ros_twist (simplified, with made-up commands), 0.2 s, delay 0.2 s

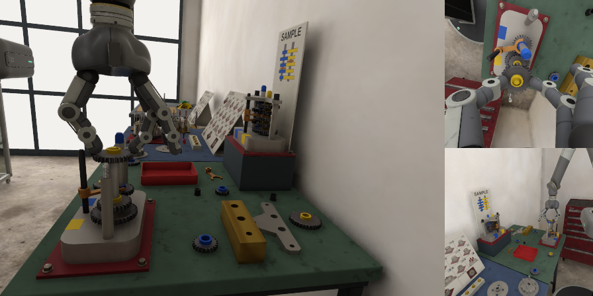R 357 -246 187, 1 0 -100, 100 3 1, 39, tips 0 -32 175, 30 95 176, 0 30 177, -30 94 176. Base. Camera 356 -711 300, 37 89 -25, 93 -37 8

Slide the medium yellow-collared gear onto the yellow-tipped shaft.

twist: {linear: {x: 0.000, y: 0.001, z: -0.134}, angular: {x: 0.00, y: 0.00, z: 0.00}}
gripper: {position: 0.024}
thumb: {thumb_x: 0.000, thumb_y: 0.000, thumb_z: 0.000}
index: {index_x: 0.000, index_y: 0.000, index_z: 0.000}
middle: {middle_x: 0.000, middle_y: 0.000, middle_z: 0.000}
ring: {ring_x: 0.000, ring_y: 0.000, ring_z: 0.000}
cmd_vel: {linear: {x: 0.000, y: 0.000}, angular: {z: 0.00}}
